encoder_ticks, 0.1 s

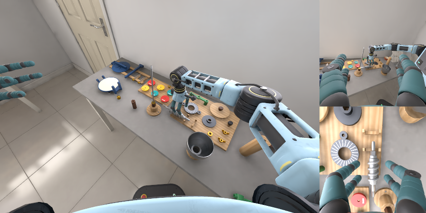R joints 74 20 -91 61 -101 88 83, 540 -153 877, -13 -14 -98, -76 65 1, 54, tips 19 -35 131, 19 35 131, -19 34 131, -19 -35 131. L joints 3 50 37 101 -47 91 -127, 412 349 1231, 34 -94 -7, -90 -35 26, 112, tips 19 66 131, 19 -66 131, -19 -66 131, -19 66 131. Torso joints 750. Base. Camera 129 -3 1442, 61 -4 -79, -7 -100 0
2893,2272,1016,2738,895,3051,2989,54,19,-35,131,19,35,131,-19,34,131,-19,-35,131,2078,2619,2473,3194,1511,3079,599,112,19,66,131,19,-66,131,-19,-66,131,-19,66,131,750,0,0,2048

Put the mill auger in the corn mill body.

2889,2268,1015,2735,890,3042,2994,53,19,-35,131,19,35,131,-19,35,131,-19,-36,130,2078,2619,2472,3194,1512,3079,598,112,19,66,131,19,-66,131,-19,-66,131,-19,66,131,750,0,0,2048
